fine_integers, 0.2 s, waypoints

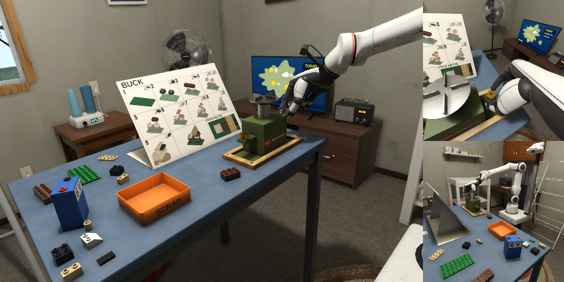R 596 -112 99, 34 37 -86, 74 -67 0, 17, tips 21 40 177, 22 94 178, 9 62 104, -14 57 94, -30 56 84. Base. Camera 57 679 398, 71 -60 -37, -67 -74 -9
59565,-11162,9903,-26010,-11540,-7075,1667,2123,3989,17665,2189,9353,17849,898,6218,10445,-1397,5724,9361,-3019,5556,8431,0,0,0

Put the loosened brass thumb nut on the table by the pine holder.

59555,-11024,9886,-27290,-9533,-7398,1645,2137,3970,17667,2168,9218,17842,894,6172,10487,-1402,5728,9362,-2982,5558,8446,16,-33,4
